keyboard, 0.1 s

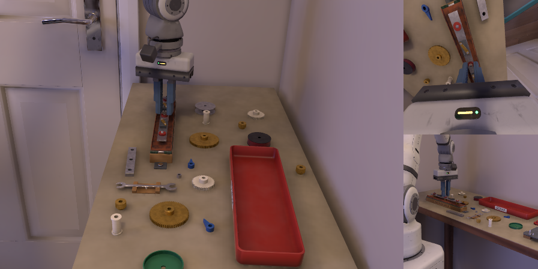R -61 384 845, 0 100 0, -98 0 19, 13. Base. Camera 444, 2 47 89, 100 -5 0

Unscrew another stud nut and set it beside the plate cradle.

> r1 q1 x13
